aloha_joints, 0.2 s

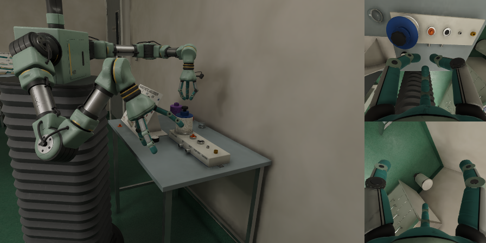R joints 28 33 1 125 100 -153 118, 506 -351 268, 54 -1 -84, 69 -58 44, 142, tips 0 -82 147, 71 41 147, -71 41 147. L joints 90 40 -89 79 -122 107 -21, 585 263 280, 2 -6 -100, 90 -44 4, 23, tips 0 19 146, 17 -10 146, -17 -10 146. Torso joints 485. Base. Camera 591 -1076 547, -2 96 -29, 100 4 5
[1.574, 0.702, -1.549, 1.377, -2.134, 1.863, -0.374, 0.16, 0.000, 0.019, 0.146, 0.017, -0.010, 0.146, -0.017, -0.010, 0.146, 0.486, 0.573, 0.024, 2.178, 1.753, -2.668, 2.061, 1.00, 0.000, -0.082, 0.147, 0.071, 0.041, 0.147, -0.071, 0.041, 0.147, 0.485, 0.000, 0.000, 0.000]

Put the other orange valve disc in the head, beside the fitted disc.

[1.608, 0.869, -1.513, 1.609, -2.149, 1.974, -0.116, 0.16, 0.000, 0.020, 0.146, 0.018, -0.010, 0.146, -0.017, -0.010, 0.146, 0.491, 0.591, 0.015, 2.169, 1.772, -2.658, 2.053, 1.00, 0.000, -0.082, 0.147, 0.071, 0.041, 0.147, -0.071, 0.041, 0.147, 0.485, 0.000, 0.000, 0.000]
